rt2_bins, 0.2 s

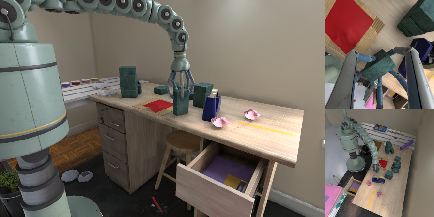R 620 -300 263, 10 -3 -99, -29 -96 0, 36, tips 0 -28 191, 44 -14 191, 14 19 190, -13 18 190, -43 -14 191. Camera -151 -786 523, 74 58 -34, 62 -78 0

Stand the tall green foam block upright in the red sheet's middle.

0 129 135 141 128 128 124 225 128 128 128 128 127 127 128 128 128 128 128 128 128 128 128
